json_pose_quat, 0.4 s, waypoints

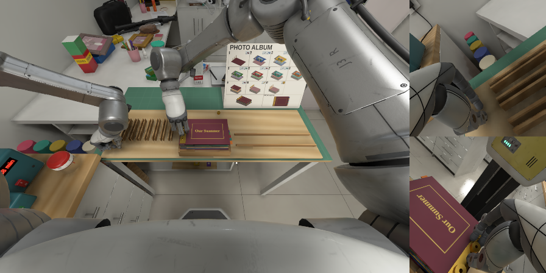R 466 86 113, 0 0 -100, -97 -22 0, 20, tips 16 32 134, 26 69 136, 7 69 136, -11 43 71. L 431 386 24, 0 0 -100, 0 -100 0, 0, tips 17 -41 133, 18 -62 134, 7 -47 79, -11 -44 69. Base. Head 0 55. Camera 127 1 537, 57 0 -82, 0 -100 0
{"right": {"position": [0.466, 0.086, 0.113], "rotation": [0.000, -0.782, 0.623, -0.001], "gripper": 0.020, "thumb": [0.016, 0.032, 0.134], "index": [0.026, 0.069, 0.136], "middle": [0.007, 0.069, 0.136], "ring": [-0.011, 0.043, 0.071]}, "left": {"position": [0.431, 0.386, 0.024], "rotation": [0.001, 1.000, 0.000, 0.002], "gripper": 0.000, "thumb": [0.017, -0.041, 0.133], "index": [0.018, -0.062, 0.134], "middle": [0.007, -0.047, 0.079], "ring": [-0.011, -0.044, 0.069]}, "base": [0.000, 0.000, 0.000], "head": [0.000, 0.959]}

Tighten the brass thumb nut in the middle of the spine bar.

{"right": {"position": [0.465, 0.087, 0.113], "rotation": [-0.001, -0.753, 0.658, -0.001], "gripper": 0.007, "thumb": [0.017, 0.039, 0.134], "index": [0.026, 0.060, 0.136], "middle": [0.007, 0.061, 0.136]}, "left": {"position": [0.431, 0.386, 0.019], "rotation": [0.000, 1.000, 0.000, 0.000], "gripper": 0.003, "thumb": [0.017, -0.037, 0.134], "index": [0.017, -0.066, 0.135]}, "head": [-0.001, 0.958]}
